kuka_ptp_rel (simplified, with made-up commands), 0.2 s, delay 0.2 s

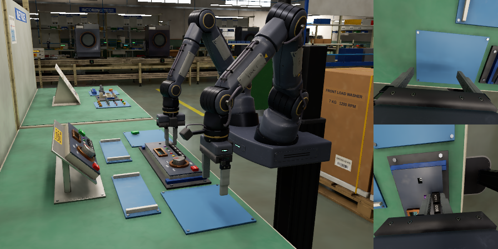R joints -35 44 -25 113 -3 31 108, 407 -101 871, 0 1 -100, -100 -1 0, 23. L joints 26 29 -3 93 -22 50 -15, 439 435 920, 0 0 -100, 1 -100 0, 110. Torso joints 538. Base. Camera 795 1245 1302, -31 -92 -24, -95 32 1

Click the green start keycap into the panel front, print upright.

R: PTP_REL {A1 4.57, A2 -2.06, A3 1.33, A4 -0.52, A5 -3.22, A6 1.14, A7 -8.56}
R: GRIP(34.6)
L: GRIP(110.0)
